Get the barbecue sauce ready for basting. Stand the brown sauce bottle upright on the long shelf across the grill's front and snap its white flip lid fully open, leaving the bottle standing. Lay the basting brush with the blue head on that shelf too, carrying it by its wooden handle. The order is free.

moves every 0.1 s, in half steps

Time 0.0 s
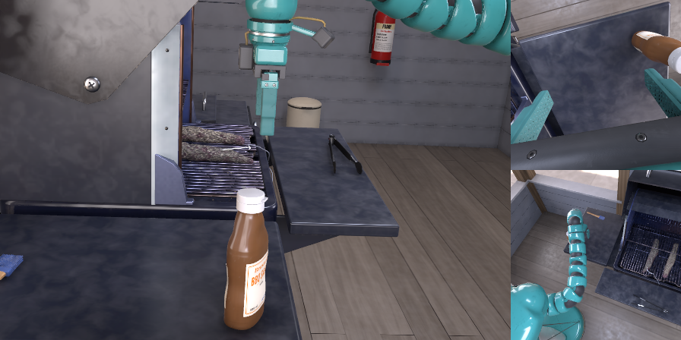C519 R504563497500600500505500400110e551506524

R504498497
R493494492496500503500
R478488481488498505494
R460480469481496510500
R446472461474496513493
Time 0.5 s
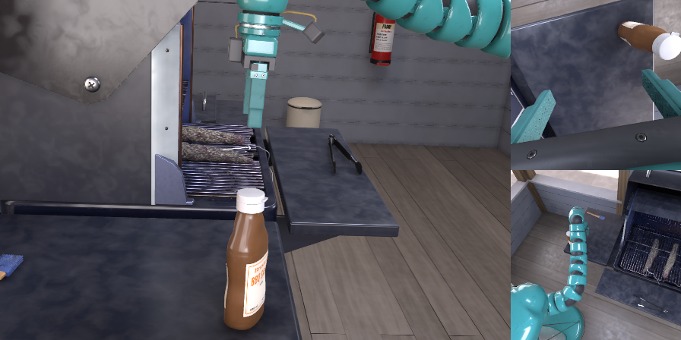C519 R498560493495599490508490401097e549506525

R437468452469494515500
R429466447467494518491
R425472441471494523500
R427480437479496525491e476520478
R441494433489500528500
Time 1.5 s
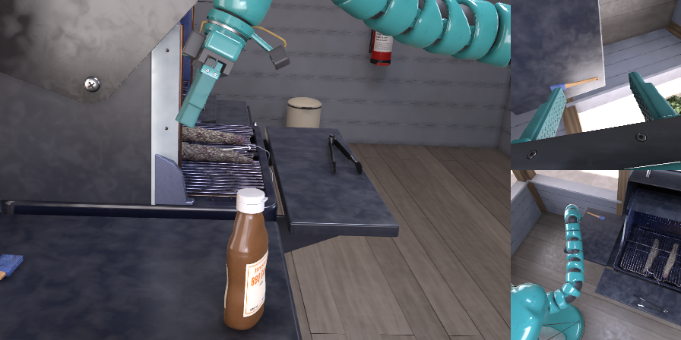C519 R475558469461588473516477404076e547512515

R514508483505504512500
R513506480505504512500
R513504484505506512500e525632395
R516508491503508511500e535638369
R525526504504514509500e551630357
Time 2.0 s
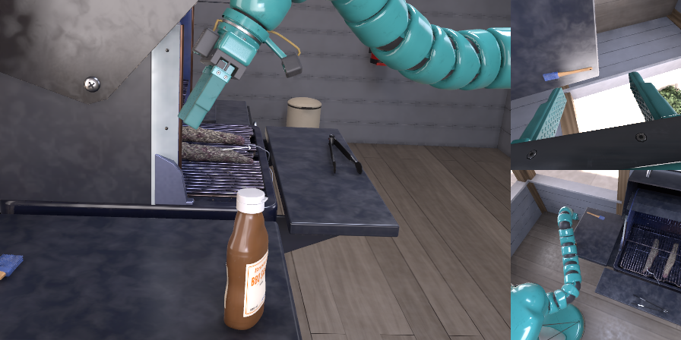C519 R477555464452584475519482404076e552523505

R540546515504518505500e563614359
R547552519505518503500e571592370
R548548512507516504500e566566388
R538536501509512505500e553542415
R531516494509508509500e547526430
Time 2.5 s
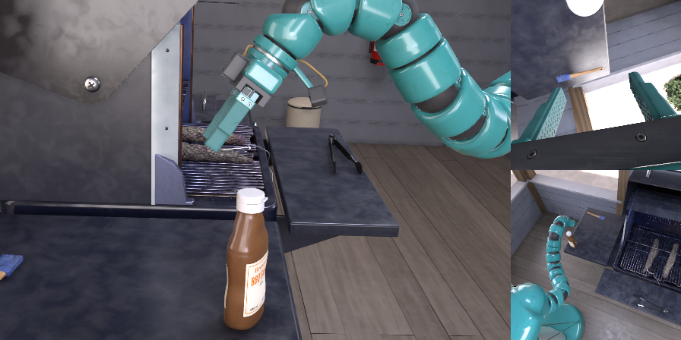C519 R485563465444581483510486402076e566541479

R541512493508508514500e567528418
R558520490511510517500e590532406
R568524489513510518500e602532410
R573522492512510520500e610534419
R578522495513510523500
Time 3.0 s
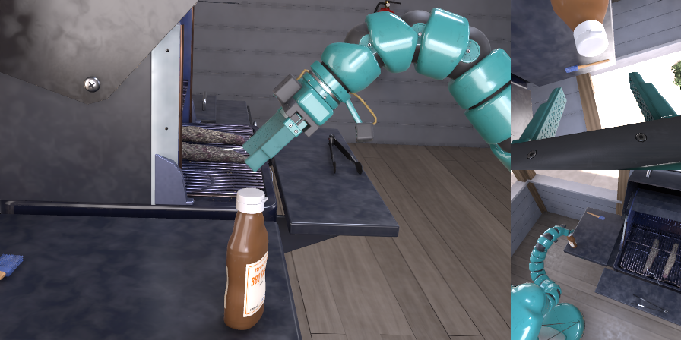C519 R499567464431572491505493400076e589548457

R574522497512510520500
R564518496511510517500
R543510496508506514500
Re515534490
hold
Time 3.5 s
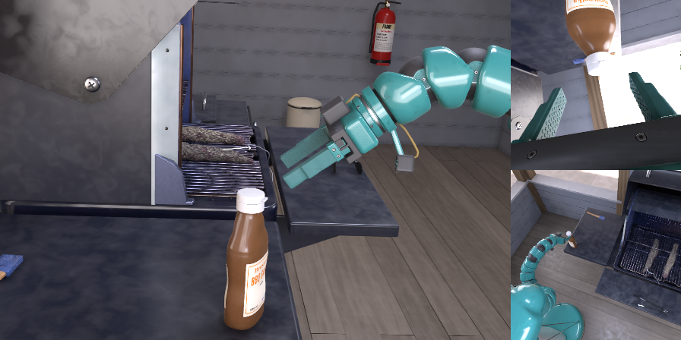C519 R512571463422563500500500400076e609556448

hold
hold
hold
R505498498
R506496497
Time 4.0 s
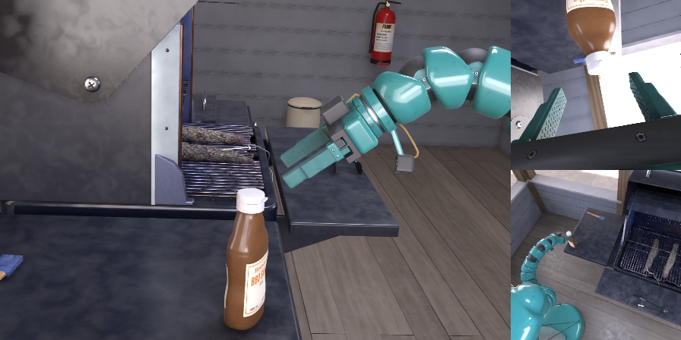C519 R512571463422563500500500400076e608557448

hold
hold
hold
R500498500503506504500
R496498500505514507500
R491498500508520514500
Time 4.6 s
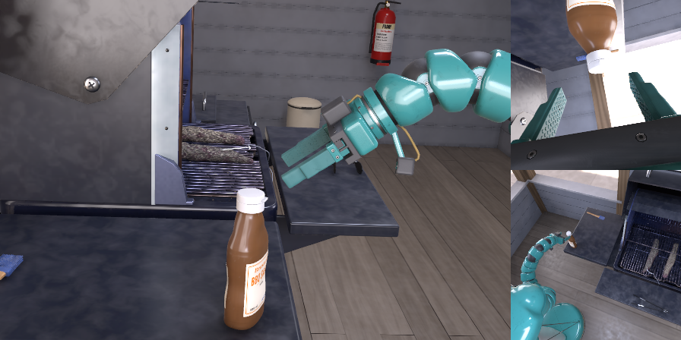C519 R512571463421561504496501400076e609559447

R489496496509524516497
R489498494510528519500
R489498494509530521500e482570499
R489500494511528522500
R490498497511528522500
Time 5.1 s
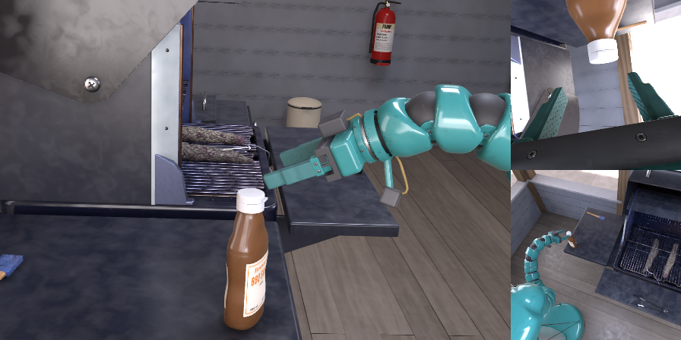C519 R508570462417545532468508406073e606575445

R490500492510528519500
R492498493509528521500
R492500493511528522497
R494502494512528520500
R493500496509528521500
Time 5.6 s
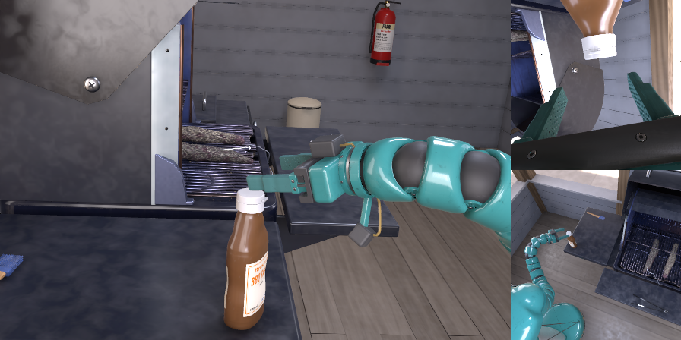C519 R505571461422524558442509419073e598584443

R493502496509528521500
R491504495509528521500
R492510498508528518500
R493512501507524517500
R493516505506518515500
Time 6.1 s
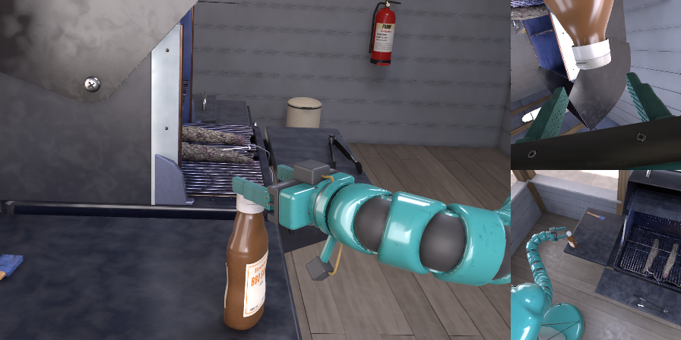C519 R502573460438505578422503438070e587583439

R492518507504512509500
R490518510502506505500
R493516512
R497512510
R500506504
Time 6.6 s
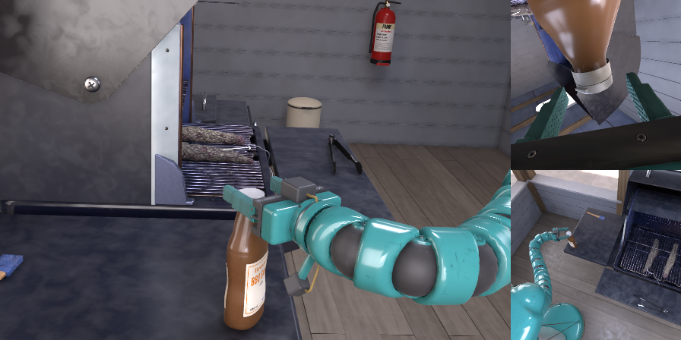C519 R500577463443500582418500443070e583583439

hold
hold
hold
hold
R502500501
R500500500
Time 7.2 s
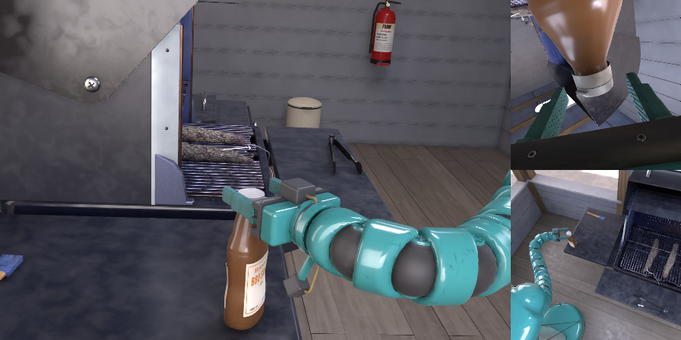C519 R500578463443500582418500443070e583583439

hold
hold
hold
R503500499
R504500497500500500460
R504498497500500500460
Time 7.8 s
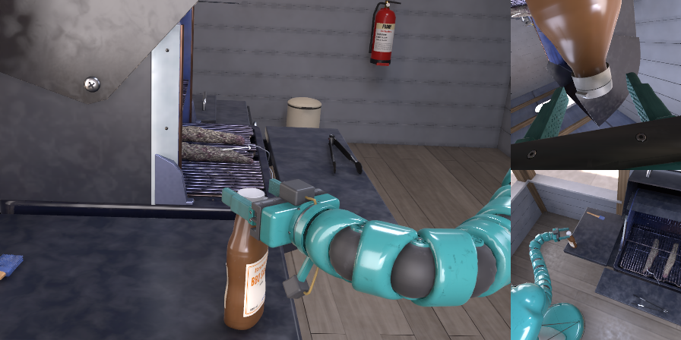C519 R499578463443500582418500443070e583583439

R504498497500500500460
hold
hold
R502498501500500500460
R502498501500500500490
R502498501500500500490
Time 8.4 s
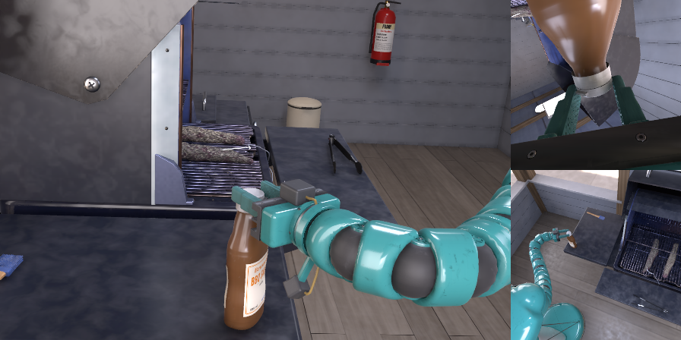C519 R500578463443500582418500443039e583583439

R503498499500500500490
R503496499
R502492501
R503482504
R503472506
R505466516502498501500
R504462530501496503500
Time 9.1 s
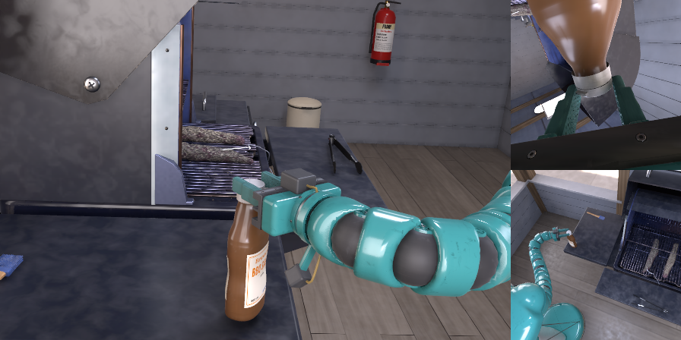C519 R500575464442501582418500442039e584583440

R503466552504494502500
R502470572504492502500
R506480590502490501500
R505482599504488502500
R507490604504486502500e523544579
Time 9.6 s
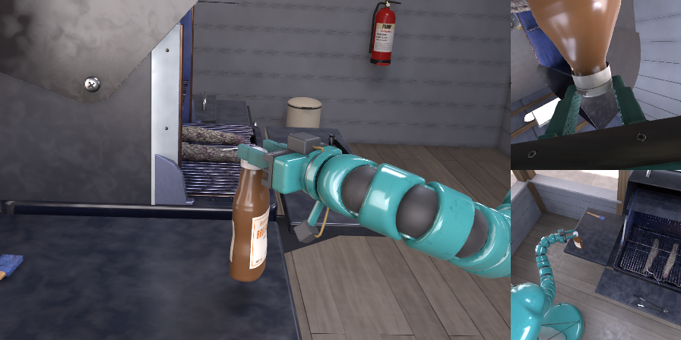C519 R500568484434501575425500434039e588593456

R509490605504486502500
R509490605502488501500
R508488602502488501500
R510492603502488501500
R511492602504488502500
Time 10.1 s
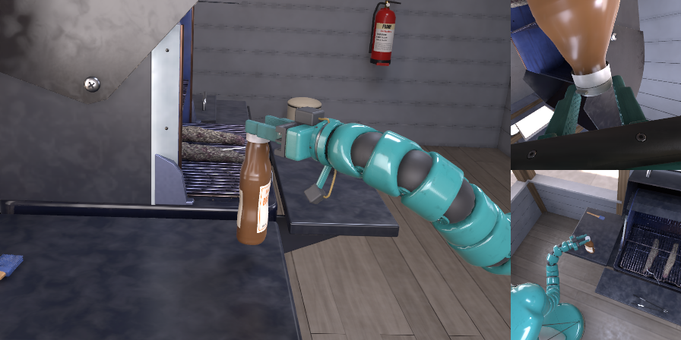C519 R502566513424501565435499424039e595600475

R511494602504486500500e522508555
R512490602502486501500
R514494603502488501500
R514492603502488501500
R514494603502488501500
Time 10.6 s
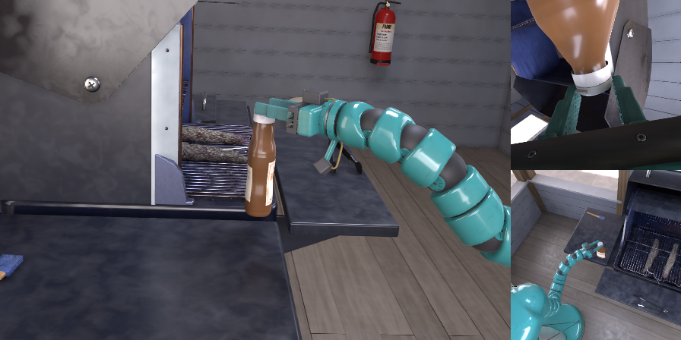C519 R505566541416501555445500416039e599601492

R515494602504488502500
R516494600503488504500
R519492599501488503500
R521494598500488500500
R521494598502486501500
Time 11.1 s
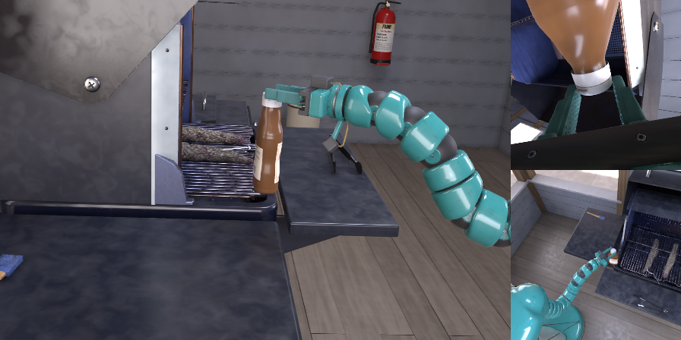C519 R509565569411500545455500411039e602605524

R523494599502486501500
R526494599500486500500
R527492597501486503500
R529490598501486503500
R529492598500486500500
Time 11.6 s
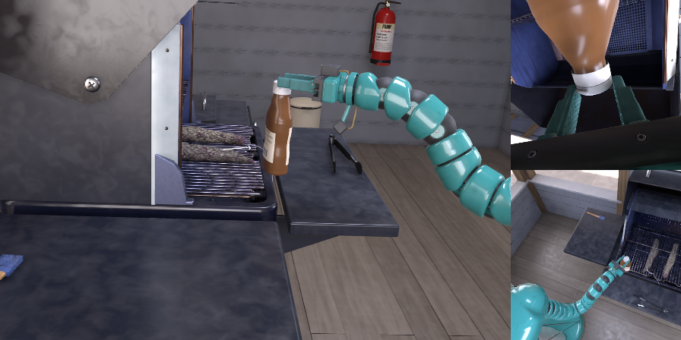C519 R515565594406499534466500406039e613603558

R530496596500486500500
R531494597502486501500
R532496600500486500500e529476584
R530498599500486500500
R528496595501486503500
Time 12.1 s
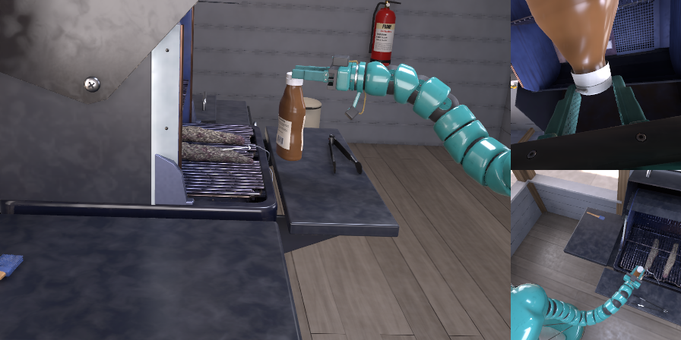C519 R524565624402501519481500402039e623596583

R527500597499486502500
R526502594499486502500
R523504592502486501500
R522508589500486500500
R519510579500486500500
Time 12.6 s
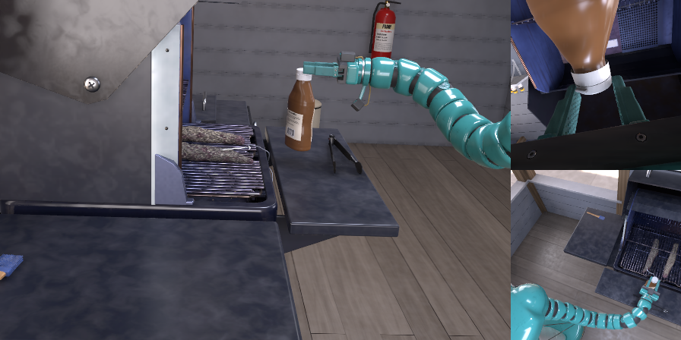C519 R532568652400500506494500400039e623588603

R516512566500488500500
R511520551500492500500
R507528533500494500500
R500526516500494500500
R498524504
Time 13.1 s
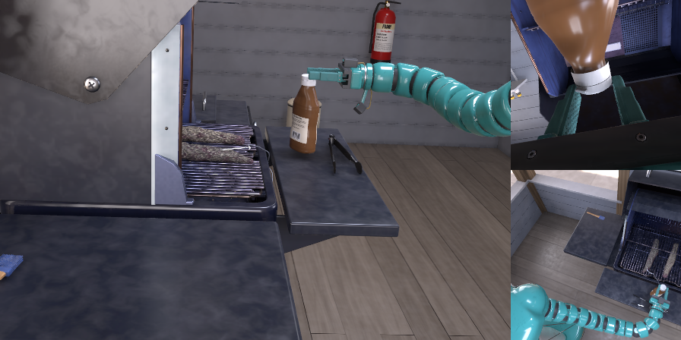C519 R536575666400500498502500400039e624579616

R497516496
R498512495
R500504496
R502502496
hold
